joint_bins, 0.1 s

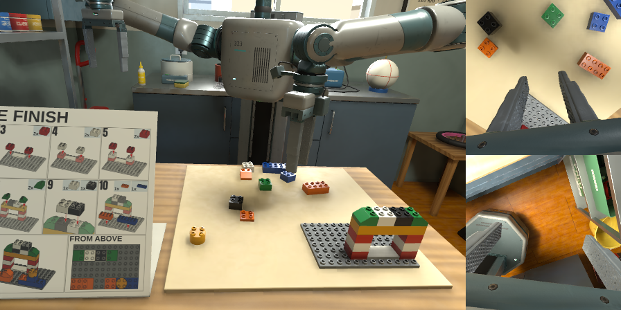R joints 126 63 -106 117 -68 98 -127, 484 -359 271, 0 0 -100, 0 -100 0, 128. L joints 110 52 -112 108 -81 81 -48, 575 315 125, 1 0 -100, -98 19 -1, 47. Torso joints 634. Base. Camera 1198 438 399, -83 -39 -39, -44 90 5

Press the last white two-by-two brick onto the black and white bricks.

128 128 128 128 128 128 128 255 127 124 127 138 125 124 126 94 128 128 128 128
